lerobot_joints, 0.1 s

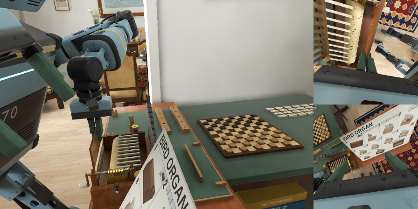R joints 130 73 -64 134 -82 96 -118, 402 -294 365, 49 11 -87, 3 -99 -11, 110. L joints 136 14 -108 125 -82 69 29, 323 22 148, 0 0 -100, -98 -21 0, 4. Torso joints 411. Base. Camera 561 -511 453, -8 93 -36, 100 7 -5
{"right_j1.pos": 130.4, "right_j2.pos": 73.3, "right_j3.pos": -64.4, "right_j4.pos": 134.1, "right_j5.pos": -82.5, "right_j6.pos": 95.6, "right_j7.pos": -117.5, "right_grip.pos": 100, "left_j1.pos": 135.6, "left_j2.pos": 14.3, "left_j3.pos": -108.2, "left_j4.pos": 125.4, "left_j5.pos": -81.7, "left_j6.pos": 68.5, "left_j7.pos": 28.8, "left_grip.pos": 4, "t1.pos": 411.3, "forward.pos": 0.0, "left.pos": 0.0, "turn_left.pos": 0.0}

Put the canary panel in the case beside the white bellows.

{"right_j1.pos": 130.4, "right_j2.pos": 73.3, "right_j3.pos": -64.4, "right_j4.pos": 134.1, "right_j5.pos": -82.5, "right_j6.pos": 95.5, "right_j7.pos": -117.5, "right_grip.pos": 100, "left_j1.pos": 134.7, "left_j2.pos": 13.5, "left_j3.pos": -110.4, "left_j4.pos": 125.2, "left_j5.pos": -83.8, "left_j6.pos": 66.8, "left_j7.pos": 29.2, "left_grip.pos": 0, "t1.pos": 411.5, "forward.pos": -0.1, "left.pos": 0.0, "turn_left.pos": 0.0}
